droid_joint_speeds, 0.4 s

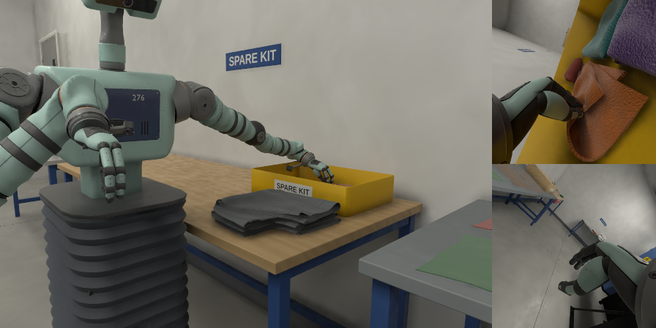R joints 40 35 -26 140 69 -149 114, 450 -169 221, 31 -4 -95, 94 -14 31, 37, tips 13 14 104, 17 64 105, 3 64 105. L joints -9 61 89 16 106 -93 -93, 118 824 37, 35 32 -88, -94 12 -33, 0, tips 11 -31 106, 17 -43 106, 4 -43 106. Torso joints 251. Base. Camera 972 -360 349, -75 65 -16, 66 75 0

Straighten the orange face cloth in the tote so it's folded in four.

[0.00, -0.01, 0.01, 0.01, 0.02, -0.02, 0.01, 0.54, 0.000, 0.000, 0.000, 0.000, 0.000, 0.000, 0.000, 0.000, 0.000, -0.10, -0.17, -0.17, 0.42, 0.11, 0.00, 0.29, 1.00, 0.000, 0.000, 0.000, 0.000, 0.000, 0.000, 0.000, 0.000, 0.000, -0.002, 0.000, 0.000, 0.000]
